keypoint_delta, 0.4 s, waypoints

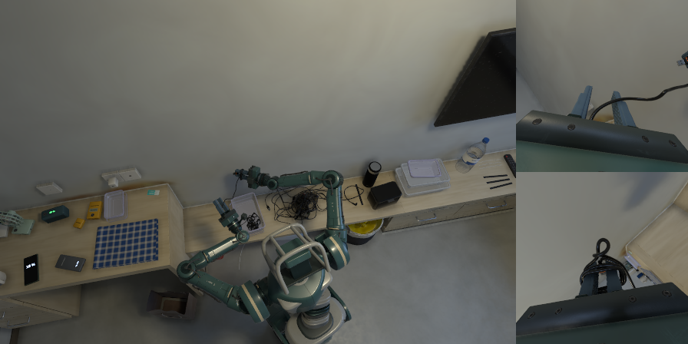R -213 1554 902, -91 13 39, -10 85 -51, 14. L -299 1500 715, -55 -40 73, 28 74 61, 36. Base. Camera 1998, -6 86 50, 100 7 0

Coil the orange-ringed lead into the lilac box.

R509539488505574477519550491 L499498500502503502510497506 B500500500
